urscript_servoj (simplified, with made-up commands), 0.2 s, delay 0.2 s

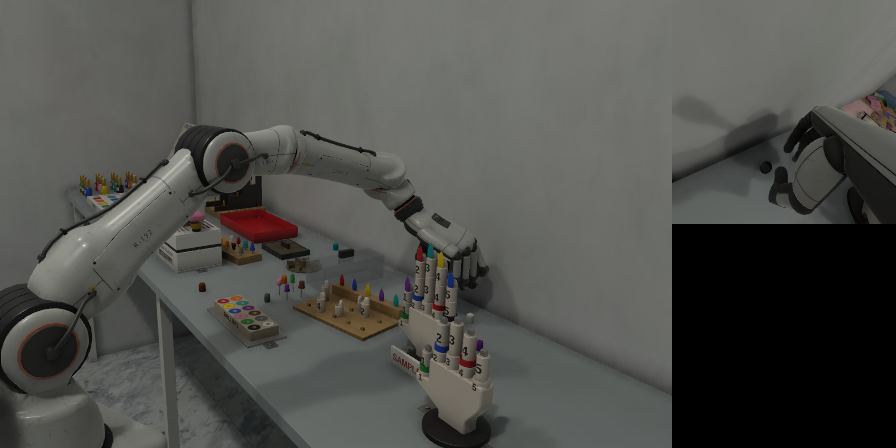R joints 14 48 58 -60 69 69, 809 -303 49, 13 -4 -99, 14 -99 6, 16, tips 24 40 155, 24 93 156, 9 62 105, -14 57 94, -30 55 85. Torso joints 353. Base. Camera -328 -705 508, 82 50 -26, 53 -85 2
servoj([0.2397, 0.8381, 1.0043, -1.0492, 1.1998, 1.1972])
rq_move(226)
set_thumb([0.024, 0.040, 0.155])
set_index([0.024, 0.093, 0.156])
set_middle([0.009, 0.062, 0.105])
set_ring([-0.014, 0.057, 0.094])
set_little([-0.030, 0.055, 0.085])
set_torso([0.353])
set_base([0.000, 0.000, 0.0000])

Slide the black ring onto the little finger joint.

servoj([0.2368, 0.8676, 0.9729, -1.0501, 1.2040, 1.1965])
set_thumb([0.024, 0.040, 0.154])
set_index([0.024, 0.093, 0.157])
set_little([-0.030, 0.056, 0.086])
